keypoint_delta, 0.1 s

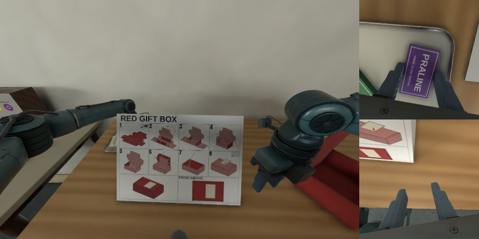R 220 304 176, 0 100 0, 96 0 27, 39. L -198 438 480, 18 98 -1, -13 1 -99, 47. Base. Camera 1244, 0 53 85, 100 0 0

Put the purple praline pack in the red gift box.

R500500500 L500497500501500505499500496 B500500500
